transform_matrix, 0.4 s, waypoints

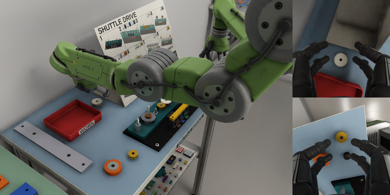R 384 -374 932, 0 0 -100, -97 26 0, 40, tips 18 -28 146, 18 28 147, -18 28 147, -18 -28 147. L 658 36 945, 16 -58 -80, -97 -26 -1, 53, tips 18 35 147, 18 -35 147, -18 -34 147, -18 35 146. Base. Camera 37 637 1530, 45 -67 -59, -82 -57 2
right matrix: -0.257 -0.966 0.002 0.384 -0.966 0.257 0.004 -0.374 -0.004 -0.001 -1.000 0.932; gripper: 0.040; thumb: 0.018 -0.028 0.146; index: 0.018 0.028 0.147; middle: -0.018 0.028 0.147; ring: -0.018 -0.028 0.147
left matrix: 0.201 -0.966 0.161 0.658 -0.769 -0.258 -0.585 0.036 0.606 -0.006 -0.795 0.945; gripper: 0.053; thumb: 0.018 0.035 0.147; index: 0.018 -0.035 0.147; middle: -0.018 -0.034 0.147; ring: -0.018 0.035 0.146
base: 0.000 0.000 0.000

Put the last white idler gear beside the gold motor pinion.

right matrix: -0.257 -0.966 0.002 0.384 -0.966 0.257 0.004 -0.374 -0.005 -0.001 -1.000 0.932; thumb: 0.019 -0.028 0.146; ring: -0.018 -0.028 0.146
left matrix: 0.201 -0.966 0.161 0.659 -0.769 -0.258 -0.585 0.038 0.606 -0.007 -0.795 0.906; thumb: 0.018 0.034 0.147; middle: -0.018 -0.035 0.147; ring: -0.018 0.034 0.147
